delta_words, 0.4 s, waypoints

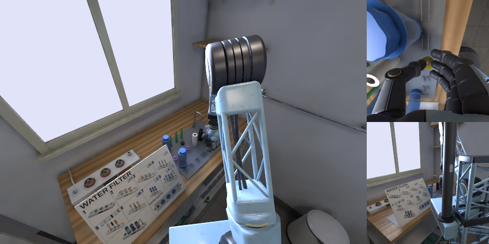R 179 736 628, -1 100 1, 68 2 -74, 11, tips 0 -16 175, 30 15 177, 0 18 178, -30 16 177. Base. Camera 1636, 0 64 77, 100 0 0

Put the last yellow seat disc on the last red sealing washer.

R left 2 up 3 tipaway 0 close 11t500503499i500499500m500497499r500499500 B500500500
